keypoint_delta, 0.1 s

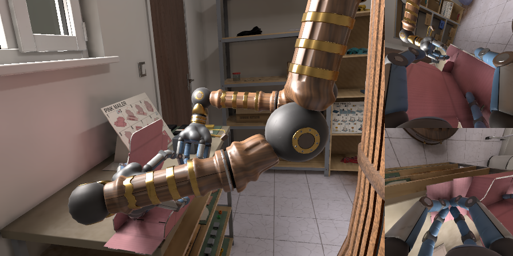R -42 431 1019, -23 90 -37, -86 -37 -35, 8, tips 0 -11 176, 16 0 179, 1 16 179, -14 1 178. L -126 355 773, 34 29 89, 79 43 -44, 162, tips 0 93 178, 88 0 179, 0 -89 179, -86 -1 180. Base. Camera 454, -2 25 97, 100 8 0

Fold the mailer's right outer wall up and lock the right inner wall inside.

R500505499508504503492497497t500490505i500501500m500500500r497497502 L484500494505505491507494504t500502500i504500500m500498500r498500500 B500500500
